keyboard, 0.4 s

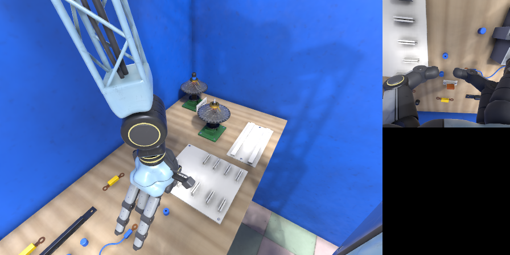R -89 504 279, 0 100 -1, -53 0 -85, 28, tips 0 -27 158, 30 125 157, 0 24 160, -30 125 157. Camera 597, -1 66 75, 100 1 0

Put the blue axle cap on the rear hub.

> f45 q6
